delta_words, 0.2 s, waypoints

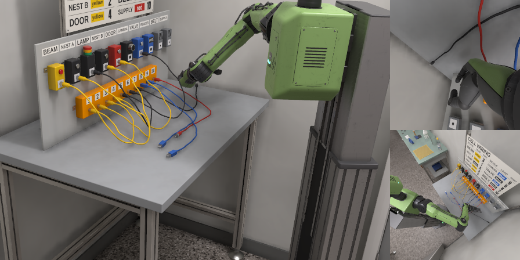R 1 556 1912, -18 -23 96, -30 94 17, 11, tips 17 29 106, 17 66 108, 6 43 74, -10 41 66. Base. Camera 676, 2 40 92, 100 -6 0

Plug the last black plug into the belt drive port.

R right 10 down 28 away 78 tipnear 11 cw 8 tipleft 20 close 1t500500500i500500500m500501499r500500500 B500500500
